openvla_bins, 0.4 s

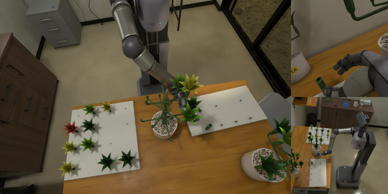R 263 90 733, 88 47 2, -43 82 -39, 35, tips 12 16 104, 20 63 106, 5 64 106, -8 34 55. Base. Camera 807, -9 -47 -88

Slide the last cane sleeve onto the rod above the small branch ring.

137 141 130 127 126 121 111 128 128 128 128 128 128 128 128 128 128 128 128 128 128 128
